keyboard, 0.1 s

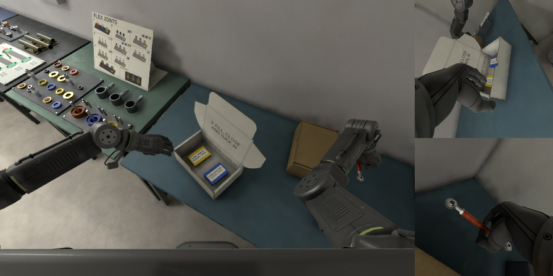R 573 637 312, 1 100 -1, 93 -1 -37, 2, tips 15 28 90, 16 48 91, 5 38 53, -9 36 47, -18 35 43. L -164 570 316, 11 96 27, -99 10 4, 44, tips 13 -11 104, 18 -67 105, 3 -67 105, -10 -68 102, -23 -69 92. Base. Head 0 56. Camera 703, 0 83 56, 100 0 0

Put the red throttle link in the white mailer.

R> a5 r7 q4 x2
